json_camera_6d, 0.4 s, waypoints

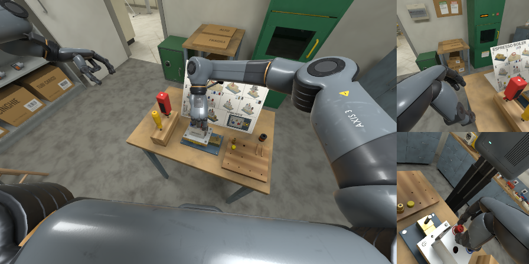R 15 -31 575, 0 55 83, -4 83 -55, 7, tips 16 30 123, 25 63 126, 6 45 64, -13 42 57. L -383 -231 540, 48 60 64, -30 79 -53, 61, tips 17 -8 124, 27 -85 125, 6 -86 124, -13 -40 67. Base. Head 5 56. Camera 1432, 0 -56 -83
{"right": {"position": [0.015, -0.031, 0.575], "rotation": [0.999, 0.031, -0.020, -0.037, 0.832, -0.553], "gripper": 0.007, "thumb": [0.016, 0.030, 0.123], "index": [0.025, 0.063, 0.126], "middle": [0.006, 0.045, 0.064], "ring": [-0.013, 0.042, 0.057]}, "left": {"position": [-0.383, -0.231, 0.540], "rotation": [0.826, -0.066, -0.559, -0.296, 0.794, -0.531], "gripper": 0.061, "thumb": [0.017, -0.008, 0.124], "index": [0.027, -0.085, 0.125], "middle": [0.006, -0.086, 0.124], "ring": [-0.013, -0.040, 0.067]}, "base": [0.000, 0.000, 0.000], "head": [0.093, 0.977]}

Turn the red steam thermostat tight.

{"right": {"position": [0.016, -0.029, 0.574], "rotation": [0.756, -0.544, 0.365, 0.655, 0.628, -0.420], "gripper": 0.011, "thumb": [0.016, 0.028, 0.123], "index": [0.025, 0.066, 0.125], "middle": [0.006, 0.045, 0.066], "ring": [-0.013, 0.042, 0.059]}, "left": {"position": [-0.383, -0.231, 0.540], "rotation": [0.826, -0.066, -0.559, -0.296, 0.794, -0.531], "gripper": 0.061, "thumb": [0.017, -0.008, 0.123], "index": [0.027, -0.085, 0.125], "middle": [0.006, -0.086, 0.124], "ring": [-0.013, -0.041, 0.066]}, "base": [0.000, 0.000, 0.000], "head": [0.093, 0.977]}
